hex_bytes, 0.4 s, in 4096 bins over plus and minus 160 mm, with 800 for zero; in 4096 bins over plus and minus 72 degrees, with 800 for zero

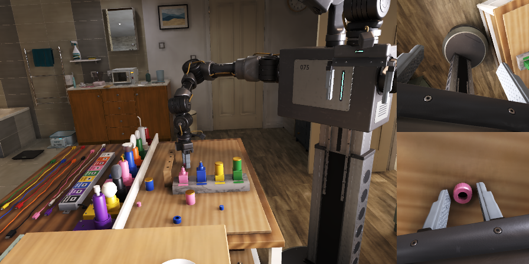R -84 553 1254, 0 100 0, 32 0 -95, 41. L 376 147 692, 0 100 0, -80 0 59, 110. Base. Camera 580, -2 30 95, 100 5 0

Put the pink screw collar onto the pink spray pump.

7FD7FF806800800800FE8800800800800800800000800800800
